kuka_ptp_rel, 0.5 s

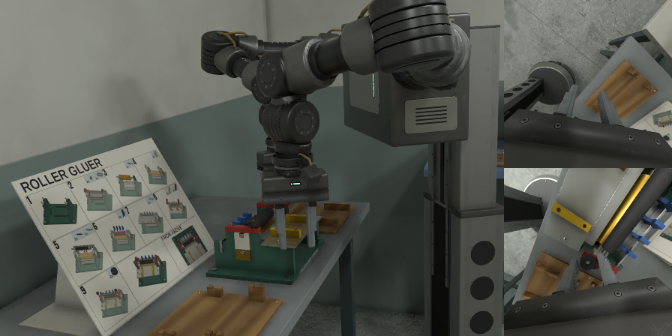R joints 97 6 -112 134 -69 -10 -70, 328 -89 134, 0 0 -100, 97 26 0, 34. L joints 111 63 -119 128 -76 1 58, 390 401 187, 0 0 -100, 100 -9 0, 38. Torso joints 786. Base. Camera 571 1337 527, -12 -97 -21, -99 13 -7

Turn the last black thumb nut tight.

R: PTP_REL {A1 -0.35, A2 -0.02, A3 -0.68, A4 -0.34, A5 0.47, A6 -0.61, A7 -61.05}
L: PTP_REL {A1 -0.53, A2 -0.01, A3 -0.18, A4 -0.18, A5 0.39, A6 -0.54, A7 -0.19}
SET_torso({t1 3.6})
